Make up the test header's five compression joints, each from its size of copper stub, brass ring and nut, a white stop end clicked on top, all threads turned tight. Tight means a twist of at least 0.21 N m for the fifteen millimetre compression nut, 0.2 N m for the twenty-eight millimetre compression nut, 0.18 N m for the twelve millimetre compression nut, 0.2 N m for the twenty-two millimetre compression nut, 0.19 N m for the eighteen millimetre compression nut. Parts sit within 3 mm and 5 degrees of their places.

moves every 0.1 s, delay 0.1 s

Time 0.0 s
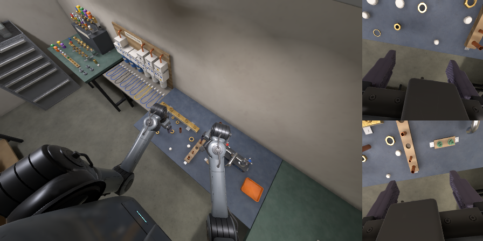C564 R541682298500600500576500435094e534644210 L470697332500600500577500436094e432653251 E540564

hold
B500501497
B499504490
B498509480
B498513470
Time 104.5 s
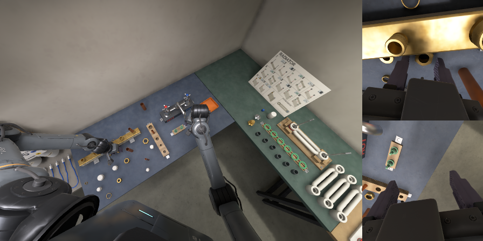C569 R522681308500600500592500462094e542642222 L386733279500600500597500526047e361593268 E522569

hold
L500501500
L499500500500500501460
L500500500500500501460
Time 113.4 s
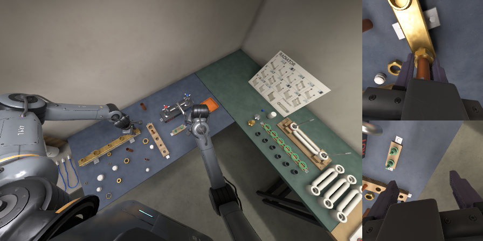C569 R522681308500600500592500462094e542642222 L416719313500600500502500600030e377588292 E522569

hold
L500500500
hold
hold
hold
L500500500500500500511
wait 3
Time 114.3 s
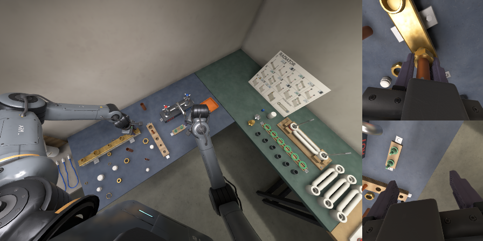C569 R522681308500600500592500462094e542642222 L416719313500600500508500600030e377588292 E522569

hold
hold
L500500500500499500500
L497501500500487500500
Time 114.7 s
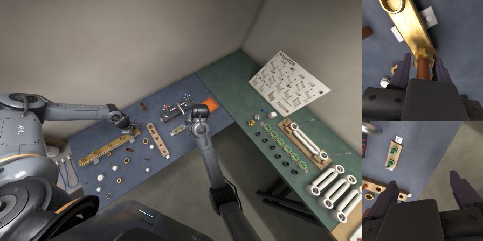C569 R522681308500600500592500462094e542642222 L416719313500600500508500600041e377588292 E522569

L493502500500471500500
L493501500500458500500
L497500501500449500500
L499500500500445500500
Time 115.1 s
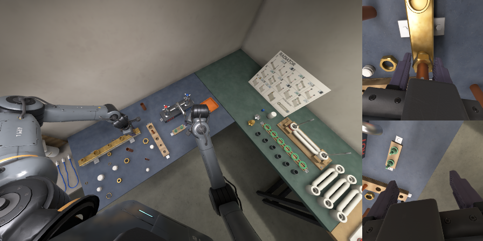C569 R522681308500600500592500462094e542642222 L414719313500600500460500592041e376589290 E522569

L500500500500444500500
L500500500500444500500e498503497
L500500500500444500500
L500500500500444500500
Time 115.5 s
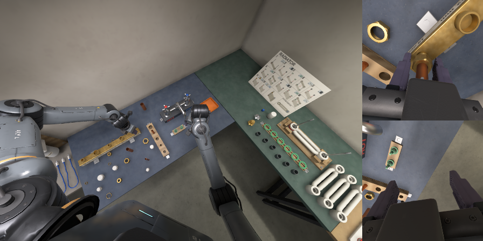C569 R522681308500600500592500462094e542642222 L414719313500600500405500530041e374591288 E522569

L499501500500444500500
L500500500500444500500
L500500500500444500500
L500500500500444501500e499501498
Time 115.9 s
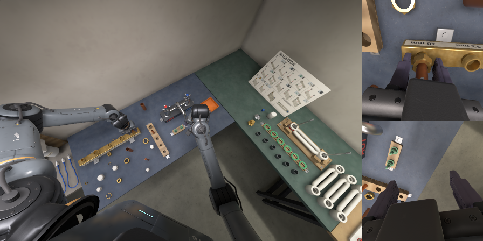C569 R522681308500600500592500462094e542642222 L414719313500600500414500448041e373593285 E522569

L500500500500444501500
L501500500500444500500
L500501499500444500500
L500500500500444500500
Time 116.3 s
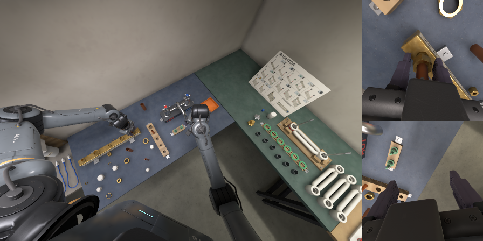C569 R522681308500600500592500462094e542642222 L414719313500600500483500402041e372594284 E522569

L500500500500444500500
L500500500500444500500e499502498
L500500500500444500500
L501500501500444500500
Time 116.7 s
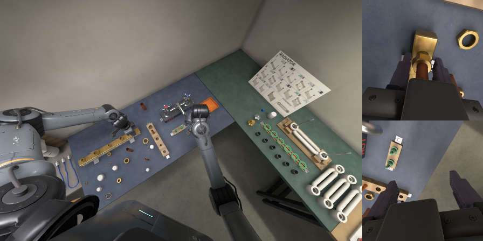C569 R522681308500600500592500462094e542642222 L414719313500600500563500422041e372596282 E522569

L500500500500444500500
L500500500500444500500
L500500500500445500500
L500500500500452500500e500501499
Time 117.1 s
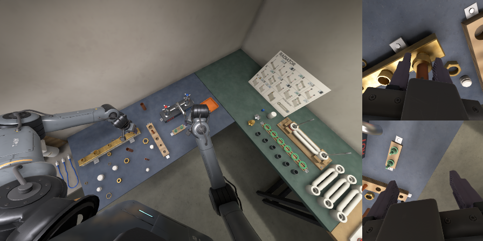C569 R522681308500600500592500462094e542642222 L414719313500600500600500496041e371598280 E522569

L500500500500462500460
L500500500500477500500
hold
L500500499500499500500
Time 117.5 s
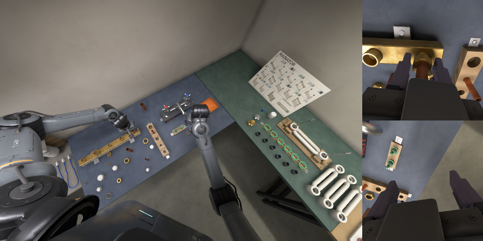C569 R522681308500600500592500462094e542642222 L414719313500600500591500542041e371598280 E522569

hold
hold
hold
hold
L500500500500516500500
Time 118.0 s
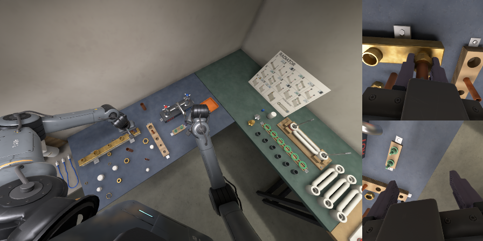C569 R522681308500600500592500462094e542642222 L414719313500600500591500542030e371598280 E522569

L500500500500534500500
L500500500500546500500
L500500500500553500500
L500500500500555500500
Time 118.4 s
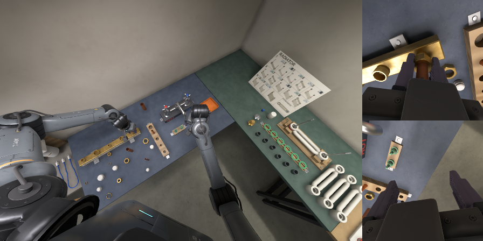C569 R522681308500600500592500462094e542642222 L414719313500600500599500490030e371598280 E522569

L500500500500556500500
L500500500500556500500e502494506
L500500500500556500500
L500500500500556500500
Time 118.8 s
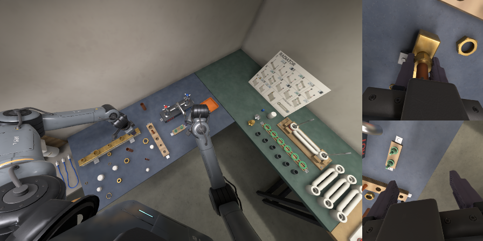C569 R522681308500600500592500462094e542642222 L414719313500600500558500419030e372596282 E522569

L501500500500556500500
L501500500500556500500
L501500500499556500500
L501500500499556500500e503495506
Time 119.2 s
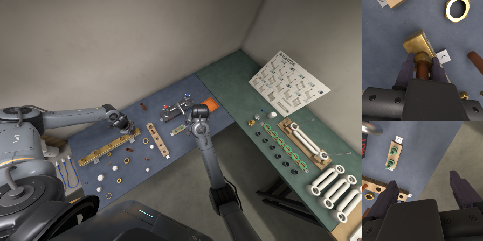C569 R522681308500600500592500462094e542642222 L414719313500600500477500403030e372595283 E522569

L501500500500556500500
L500500499500556500500
L500500499500556500500
L500500499500556500500
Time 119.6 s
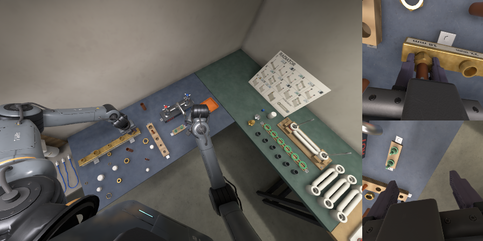C569 R522681308500600500592500462094e542642222 L414719313500600500412500453030e373593285 E522569

L500500499500556500500e504495506
L500500499500557500500
L500500499500556500500
L500500499500556500500
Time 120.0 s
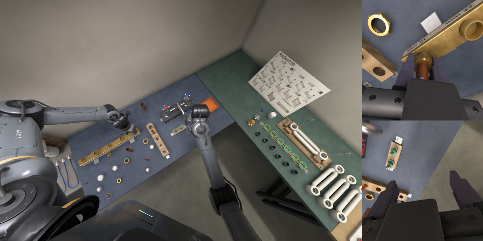C569 R520682307500600500593500462094e541643220 L413720311500600500407500536030e373592286 E522569

L500500499500556500500
L500500499500556500500
L499500499500555500500e505495507
L499500499500547500500
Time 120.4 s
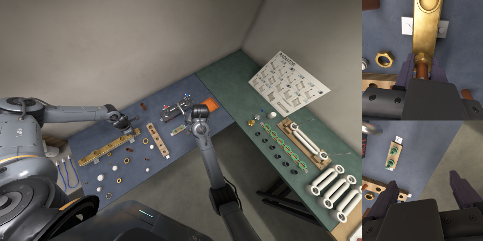C569 R520682307500600500593500462094e541643220 L413720311500600500465500594030e374591287 E522569

L499500500500535500500
L499500500500520500500
hold
hold
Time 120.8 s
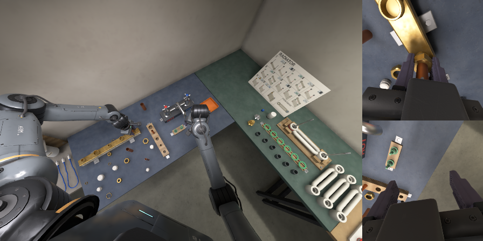C569 R520682307500600500593500462094e541643220 L413720311500600500508500600030e376589289 E522569

L499500500500500500511
hold
hold
hold
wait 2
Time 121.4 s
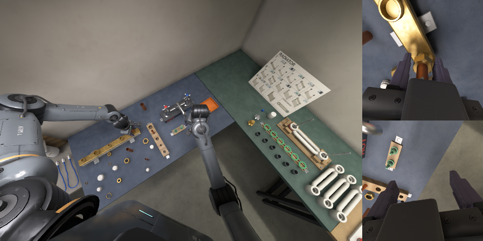C569 R520682307500600500593500462094e541643220 L412720311500600500508500600041e375589289 E522569

L501500500500497500500
L501500500500483500500
L500500500500468500500
L499500500500456500500
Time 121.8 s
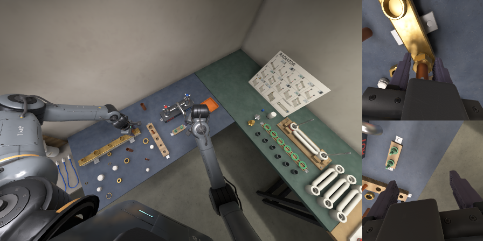C569 R520682307500600500593500462094e541643220 L413720311500600500497500600041e375589289 E522569

L499500500500448500500
L500500500500444500500
L501500500500444500500
L501500500500444500500e499503498
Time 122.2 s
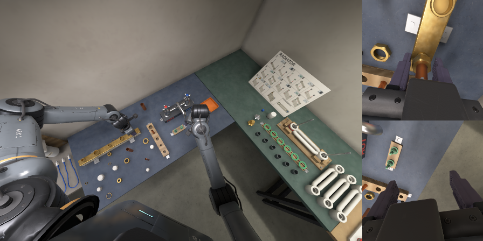C569 R520682307500600500593500462094e541643220 L412720311500600500430500571041e374591286 E522569

L500500500500444500500
L500500500500444500500
L500500500500444500500
L500500500500444500500
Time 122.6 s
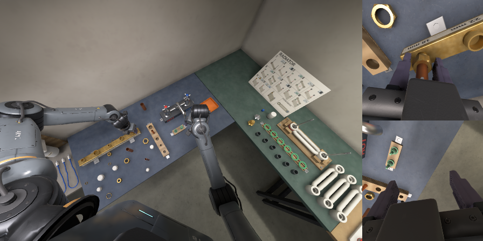C569 R522681308500600500592500462094e542642222 L414720313500600500400500495041e374592287 E522569

L500500500500444500500
L500500500500444500500e499502498
L500500500500444500500
L500500500500444500500
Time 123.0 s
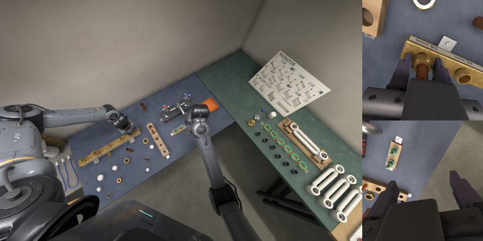C569 R522681308500600500592500462094e542642222 L414720313500600500439500421041e373594285 E522569

L500500499499444500500
L500500500500444500500
L500500500500444500500
L500500500500444500500e499502498
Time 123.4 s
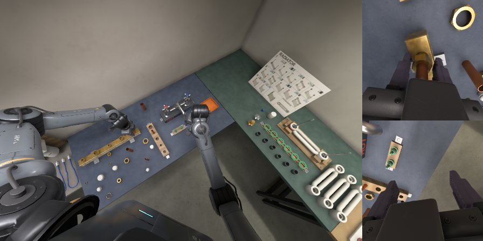C569 R522681308500600500592500462094e542642222 L414720313500600500519500402041e372596283 E522569

L500500500500444500500
L501500501500444500500
L500500500500444500500
L500500500500445500500
